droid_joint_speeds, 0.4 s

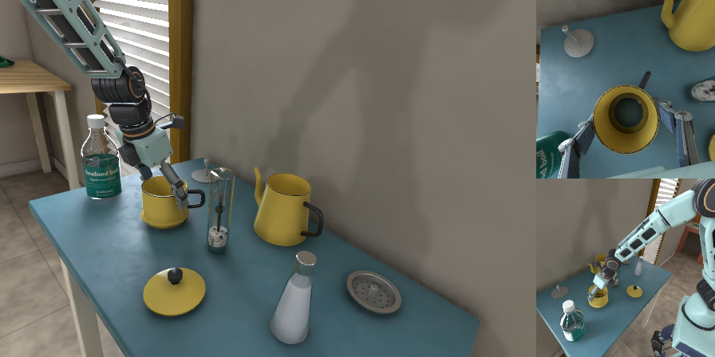R joints -26 25 -10 117 -8 19 28, 531 120 71, 34 -2 -94, -5 -100 0, 102. Torso joints 420. Base. Camera 97 -380 468, 79 42 -45, 53 -84 14

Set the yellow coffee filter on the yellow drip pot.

[-0.03, -0.15, -0.10, -0.30, 0.02, 0.49, 0.14, 0.32, 0.000, 0.000, 0.000, 0.000]
